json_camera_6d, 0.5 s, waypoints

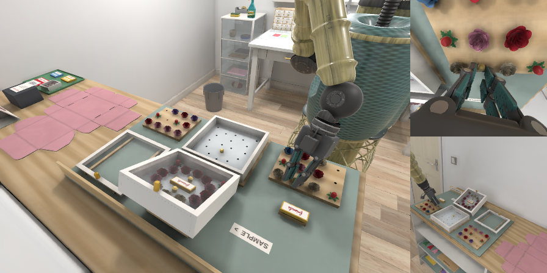R 251 114 591, -30 87 39, 61 49 -62, 19. Base. Camera 528, -4 -77 -64
{"arm": {"position": [0.251, 0.114, 0.591], "rotation": [0.734, -0.050, 0.677, 0.608, 0.492, -0.623], "gripper": 0.019}, "base": [0.000, 0.000, 0.000]}

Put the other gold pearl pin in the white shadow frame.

{"arm": {"position": [0.250, 0.105, 0.585], "rotation": [0.734, -0.051, 0.677, 0.608, 0.492, -0.623], "gripper": 0.012}, "base": [0.000, 0.000, 0.000]}
